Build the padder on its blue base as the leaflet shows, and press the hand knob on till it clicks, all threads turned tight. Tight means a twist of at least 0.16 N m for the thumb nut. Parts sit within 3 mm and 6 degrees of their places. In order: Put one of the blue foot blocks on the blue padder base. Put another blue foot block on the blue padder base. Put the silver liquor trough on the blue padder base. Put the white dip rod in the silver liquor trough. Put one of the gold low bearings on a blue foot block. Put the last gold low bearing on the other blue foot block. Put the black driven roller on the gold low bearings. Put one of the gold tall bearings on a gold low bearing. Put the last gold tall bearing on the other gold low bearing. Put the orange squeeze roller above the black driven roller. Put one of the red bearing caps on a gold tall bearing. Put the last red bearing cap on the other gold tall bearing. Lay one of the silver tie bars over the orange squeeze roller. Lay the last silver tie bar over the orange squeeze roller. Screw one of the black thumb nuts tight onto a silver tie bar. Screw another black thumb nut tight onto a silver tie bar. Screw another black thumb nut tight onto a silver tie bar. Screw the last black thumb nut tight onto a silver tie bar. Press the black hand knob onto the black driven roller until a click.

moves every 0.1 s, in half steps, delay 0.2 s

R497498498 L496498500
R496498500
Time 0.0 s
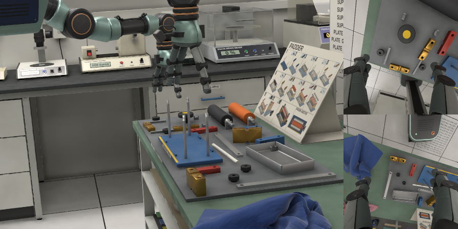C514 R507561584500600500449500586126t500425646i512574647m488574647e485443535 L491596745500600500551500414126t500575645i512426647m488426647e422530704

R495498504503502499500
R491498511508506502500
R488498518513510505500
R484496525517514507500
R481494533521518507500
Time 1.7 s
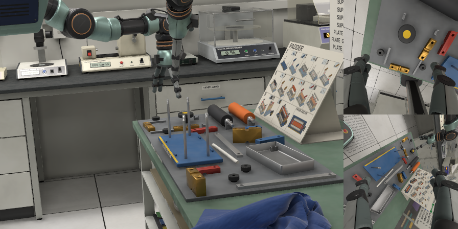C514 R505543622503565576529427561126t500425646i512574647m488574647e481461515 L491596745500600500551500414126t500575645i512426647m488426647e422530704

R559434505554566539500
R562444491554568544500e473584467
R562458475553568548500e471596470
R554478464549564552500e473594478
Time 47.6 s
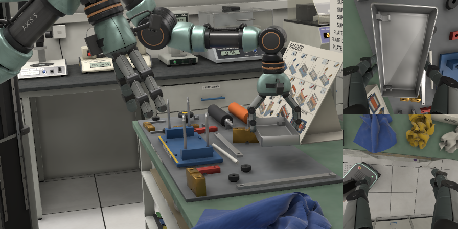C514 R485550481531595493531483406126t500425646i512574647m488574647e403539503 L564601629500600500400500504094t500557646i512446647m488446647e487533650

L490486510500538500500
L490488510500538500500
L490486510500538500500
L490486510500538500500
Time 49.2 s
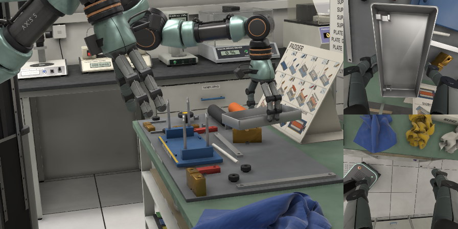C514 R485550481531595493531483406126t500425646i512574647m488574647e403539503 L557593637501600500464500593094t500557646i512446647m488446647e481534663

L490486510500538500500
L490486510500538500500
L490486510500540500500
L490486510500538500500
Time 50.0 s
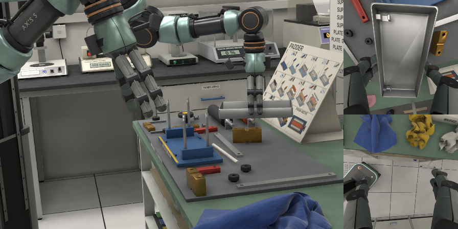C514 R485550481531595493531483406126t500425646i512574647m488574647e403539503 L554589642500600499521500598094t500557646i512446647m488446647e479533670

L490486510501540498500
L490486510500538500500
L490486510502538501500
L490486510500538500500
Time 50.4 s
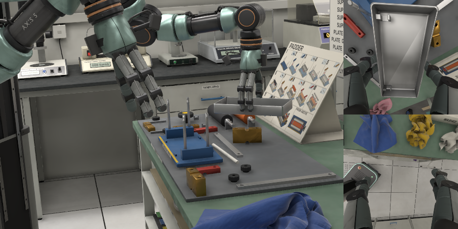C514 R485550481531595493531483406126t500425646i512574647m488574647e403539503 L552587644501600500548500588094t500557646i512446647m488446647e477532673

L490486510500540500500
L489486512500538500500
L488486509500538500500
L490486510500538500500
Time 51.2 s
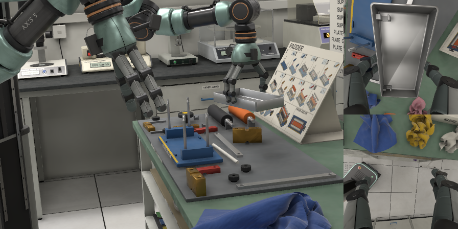C514 R485550481531595493531483406126t500425646i512574647m488574647e403539503 L548582648500600500590500544094t500557646i512446647m488446647e476528682

L490486510500540500500
L490486510500538500500
L490486510500538500500
L491486509500538500500
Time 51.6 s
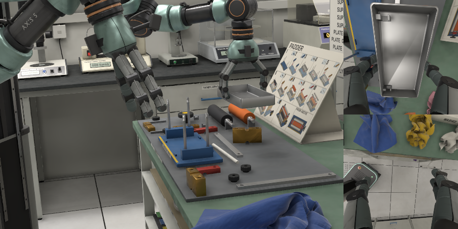C514 R485550481531595493531483406126t500425646i512574647m488574647e403539503 L547581650500600500598500520094t500557646i512446647m488446647e475527685

L491488509500532500500
L492490507500522500500
L494492503500512500500
hold
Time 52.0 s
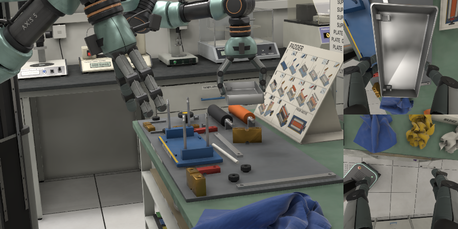C514 R485550481531595493531483406126t500425646i512574647m488574647e403539503 L545579652500600500600500494094t500557646i512446647m488446647e474524689

hold
B500500501
L498496499501500498500 B500498510
B501496525
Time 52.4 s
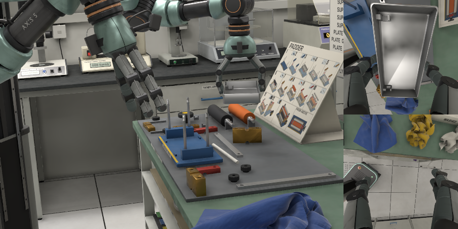C514 R485550481531595493531483406126t500425646i512574647m488574647e403539503 L545578653500600500599500489094t500557646i512446647m488446647e474523690

L496494500 B502493543
B503491556
B504489563
B504489564
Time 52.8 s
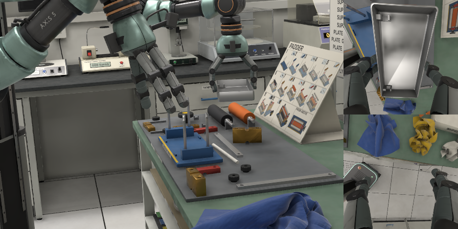C514 R495550487531595496539483410126t500425646i512574647m488574647e409539502 L539578663501600500600499497094t500557646i512446647m488446647e467523693

B503490560
B502492549
B501494533
B501498514
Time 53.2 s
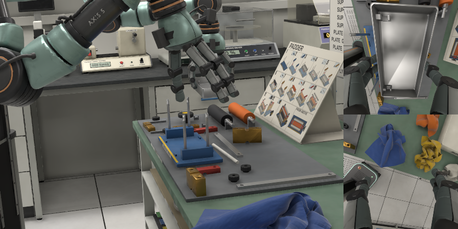C514 R512550500531595502555483418126t500425646i512574647m488574647e426539500 L524578682501600500599499515094t500557646i512446647m488446647e448523698

hold
hold
hold
hold
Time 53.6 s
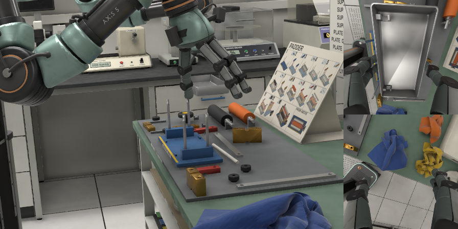C514 R516550504531595503558483420126t500425646i512574647m488574647e432539500 L521578686501600500598499519094t500557646i512446647m488446647e442523700

L497496498
hold
hold
hold
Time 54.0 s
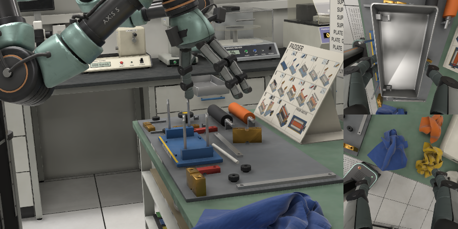C514 R516550504531595503558483420126t500425646i512574647m488574647e432539500 L521578686501600500598499519094t500557646i512446647m488446647e442523700

L496510500
L496522500
L497516498499500502500
hold
L498496499
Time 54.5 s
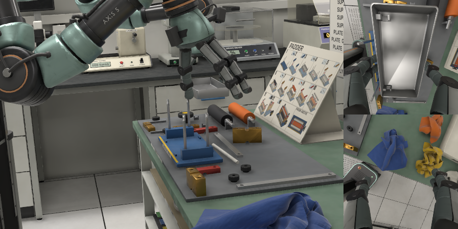C514 R516550504531595503558483420126t500425646i512574647m488574647e432539500 L520581686501600500598499519094t500557646i512446647m488446647e441524698

hold
hold
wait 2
L483494477
L466496454
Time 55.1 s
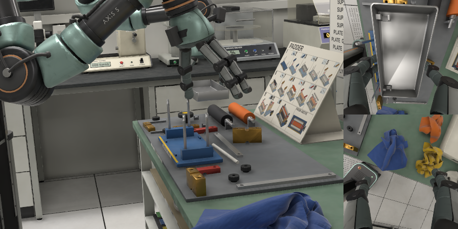C514 R516550504531595503558483420126t500425646i512574647m488574647e432539500 L521582686500600500598500519094t500557646i512446647m488446647e442525698

L451496432
L444496420
L443496418
L450500429
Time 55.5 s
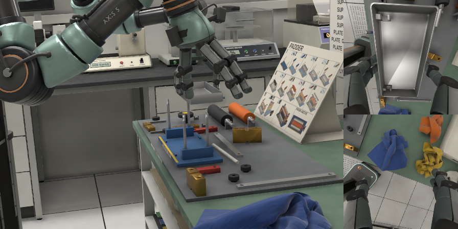C514 R516550504531595503558483420126t500425646i512574647m488574647e432539500 L514582675500600500598500519094t500557646i512446647m488446647e437528696

L466516451501500503500
L481540473500500504500
L494568490498500508500
L499584497498500508500
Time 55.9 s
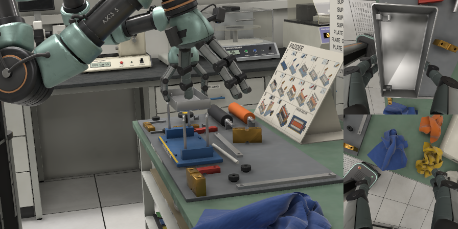C514 R516550504531595503558483420126t500425646i512574647m488574647e432539500 L505585662499600500598501519094t500557646i512446647m488446647e430536685

L500582500498500508500
L499572502499500506500
L499556502
L498544499
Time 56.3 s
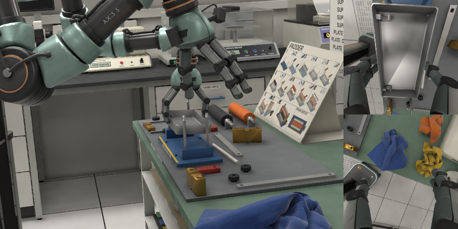C514 R516550504531595503558483420126t500425646i512574647m488574647e432539500 L505602662493600499598507519094t500557646i512446647m488446647e430540676

L498536499
L498532499
L502518501
L506506501
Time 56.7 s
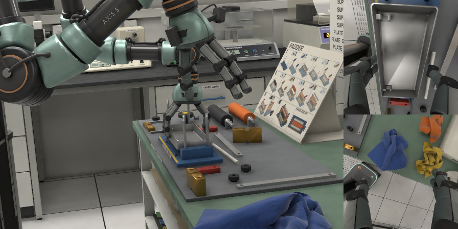C514 R516550504531595503558483420126t500425646i512574647m488574647e432539500 L505613662492600499598508519094t500557646i512446647m488446647e431542671

L502502501502500492500
L494504499504500484500
L494504499503500486500
L494502499
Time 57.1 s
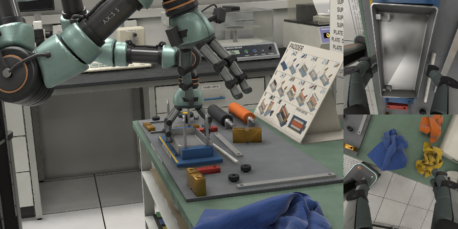C514 R516550504531595503558483420126t500425646i512574647m488574647e432539500 L506615662496600500598504519094t500557646i512446647m488446647e431542670

hold
hold
hold
hold
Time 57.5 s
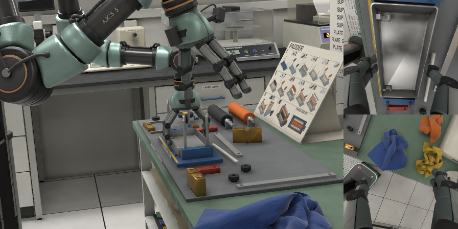C514 R516550504531595503558483420126t500425646i512574647m488574647e432539500 L505616662500600501598500519094t500557646i512446647m488446647e427542670

Lt500485501i500511501m500511501
Lt500495500i500504500m500504500
L497496501t500501500i500499500m500499500
L497490501t500502500i500498500m500498500
L498466499t500503500i500497500m500497500
L501440498500496500500t500504500i500496500m500496500
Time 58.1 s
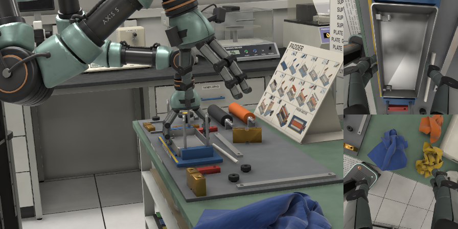C514 R516550504531595503558483420126t500425646i512574647m488574647e432539500 L505616662500600501598500519097t500559646i512444647m488444647e427542670

L509426500498478503500t500505500i500494500m500494500
L519424499496456507500
L529426498495438509500t500501500
L533432498494430510500
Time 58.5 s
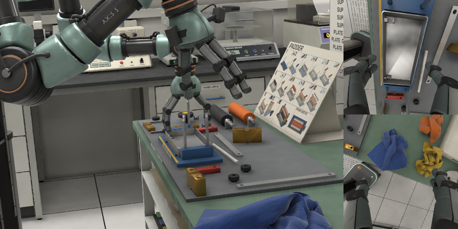C514 R516550504531595503558483420126t500425646i512574647m488574647e432539500 L506604662499600500595501530107t500564646i512439647m488439647e428541674

L535434499492426510500m500499500
L533442498491426509500
L531466499491426509500
L532486500489426508500
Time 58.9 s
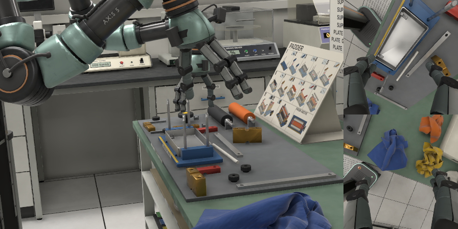C514 R516550504531595503558483420126t500425646i512574647m488574647e432539500 L514590661494600493568509572109t500564646i512438647m488437647e438539678

L532498500488426505500
L531502499489430503500
L529504498488434500500
L524512498489438499500
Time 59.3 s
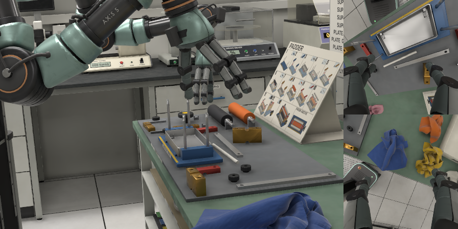C514 R516550504531595503558483420126t500425646i512574647m488574647e432539500 L522587661496598481515519597109t500564646i512438647m488437647e445535682

L517538498492450498500
L512564500495464497500
L509570500497474498500
L505558498498484499500
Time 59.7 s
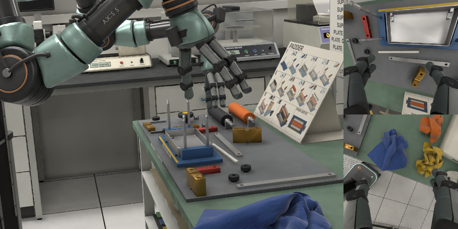C514 R516550504531595503558483420126t500425646i512574647m488574647e432539500 L526593660505597475482525595109t500564646i512438647m488437647e444535682

L503534499498492499500
hold
L497498501501500498500
hold
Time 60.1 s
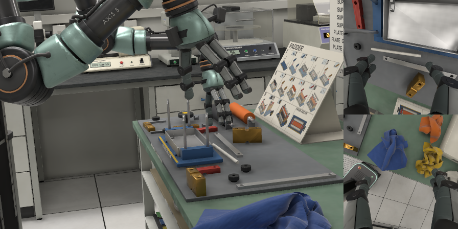C514 R516550504531595503558483420126t500425646i512574647m488574647e432539500 L528604660507596474472527592109t500564646i512438647m488437647e444537678

hold
hold
hold
L501524498
L502548497500502500500
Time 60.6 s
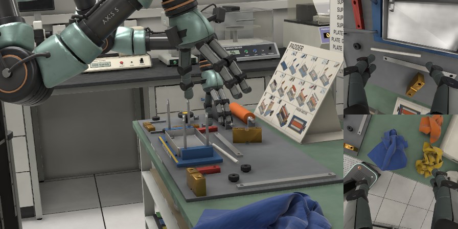C514 R516550504531595503558483420126t500425646i512574647m488574647e432539500 L528603660508596475472526592109t500564646i512438647m488437647e444537678

L500556496
L498550499
L497540498
L497530501
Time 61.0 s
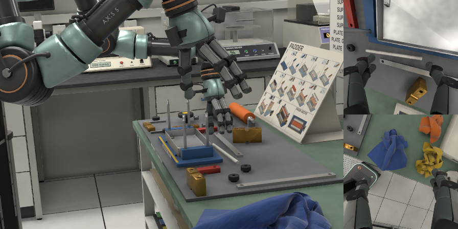C514 R516550504531595503558483420126t500425646i512574647m488574647e432539500 L528613660507596475473527592109t500564646i512438647m488437647e446539673

L497516501
hold
hold
hold
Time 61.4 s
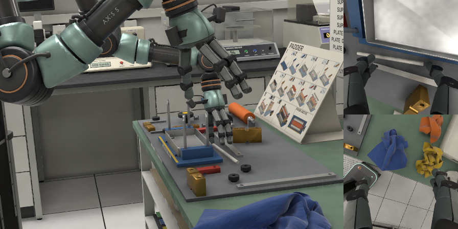C514 R516550504531595503558483420126t500425646i512574647m488574647e432539500 L528618660508596475473526593109t500564646i512438647m488437647e447539672

L498500495
L501500489
L503500483
L504498481
L504498481
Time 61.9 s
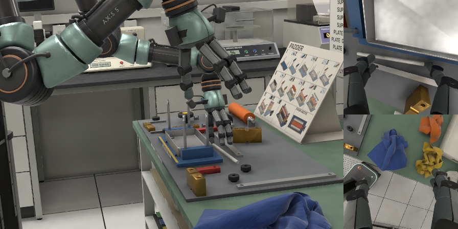C514 R516550504531595503558483420126t500425646i512574647m488574647e432539500 L528618659508597475473526593111t500566645i512438647m488437647e447539671

L504498484t500497501
L502500485
L502500485t500497501
L502500485
